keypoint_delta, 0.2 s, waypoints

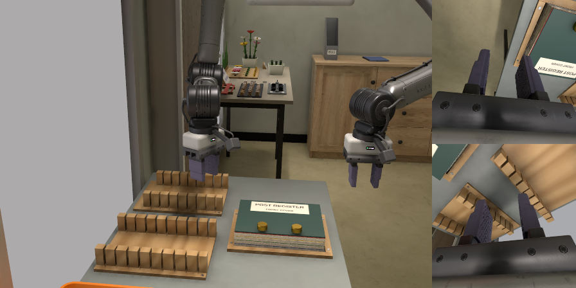R -27 420 1021, 0 100 0, -62 0 -79, 38. L 340 420 976, 0 100 0, -100 0 10, 38. Camera 593, 0 32 95, 100 0 0

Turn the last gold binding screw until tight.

done
